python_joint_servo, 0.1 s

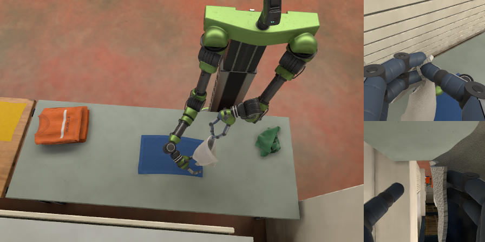R joints 26 14 74 71 -73 162, 576 -225 995, 1 88 -47, -100 -3 -6, 50, tips 0 -34 146, 12 33 146, -12 33 146. L joints -37 34 125 39 -95 95, 520 -192 1411, 72 -51 -47, -58 -81 0, 0, tips 0 4 140, 12 -6 144, -12 -6 144. Torso joints 758. Base. Camera 980 -332 2599, -40 -2 -91, -8 100 2
right.servo_j([0.446, 0.243, 1.298, 1.240, -1.274, 2.829])
right.gripper.move(0.050)
right.move_thumb(0.000, -0.034, 0.146)
right.move_index(0.012, 0.033, 0.146)
right.move_middle(-0.012, 0.033, 0.146)
left.servo_j([-0.647, 0.593, 2.189, 0.674, -1.664, 1.657])
left.gripper.move(0.000)
left.move_thumb(0.000, 0.004, 0.140)
left.move_index(0.012, -0.006, 0.144)
left.move_middle(-0.012, -0.006, 0.144)
torso.move(0.758)
base.move(0.000, 0.000, 0.000)

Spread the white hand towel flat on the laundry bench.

left.move_thumb(0.000, -0.010, 0.132)
left.move_index(0.012, 0.008, 0.137)
left.move_middle(-0.012, 0.007, 0.138)
